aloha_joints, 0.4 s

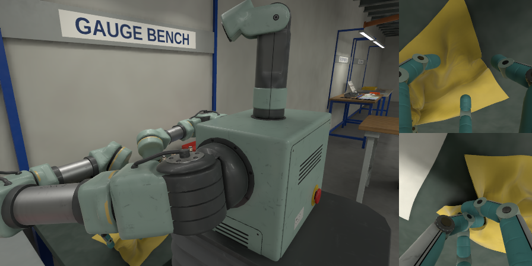R joints 84 15 -93 108 -133 111 148, 420 -22 904, 0 -7 -100, 3 100 -7, 8, tips 0 20 134, 7 -2 138, -9 1 140. L joints 80 38 -89 128 -134 108 149, 380 137 906, 0 -3 -100, -8 100 -3, 76, tips 0 46 146, 40 -23 147, -40 -23 146. Torso joints 374. Base. Camera -167 452 1372, 62 -74 -26, -77 -64 0
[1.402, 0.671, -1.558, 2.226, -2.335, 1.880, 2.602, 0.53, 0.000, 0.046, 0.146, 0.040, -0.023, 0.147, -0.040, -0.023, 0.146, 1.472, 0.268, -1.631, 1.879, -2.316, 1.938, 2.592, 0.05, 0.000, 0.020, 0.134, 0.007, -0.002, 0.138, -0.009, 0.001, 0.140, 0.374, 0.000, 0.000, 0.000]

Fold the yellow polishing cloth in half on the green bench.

[1.398, 0.649, -1.585, 2.200, -2.349, 1.861, 2.545, 0.53, 0.000, 0.046, 0.146, 0.040, -0.023, 0.147, -0.040, -0.023, 0.146, 1.472, 0.268, -1.631, 1.879, -2.316, 1.938, 2.592, 0.00, 0.000, 0.019, 0.134, -0.003, -0.002, 0.133, 0.005, -0.003, 0.131, 0.374, 0.000, 0.000, 0.000]
